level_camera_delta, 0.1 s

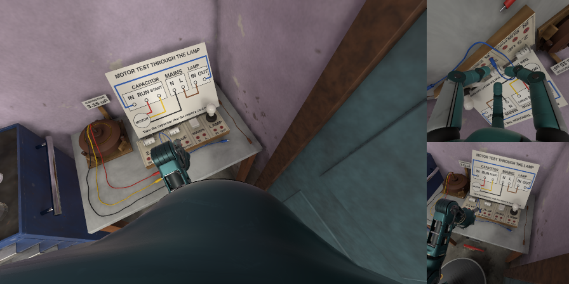R -165 702 351, -32 71 63, -62 -66 43, 31, tips 0 -25 153, 20 12 152, -20 11 153. Camera 818, 0 87 49, 100 0 0

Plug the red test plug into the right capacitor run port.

R481510485504475473501t500500500i501500500m499500500
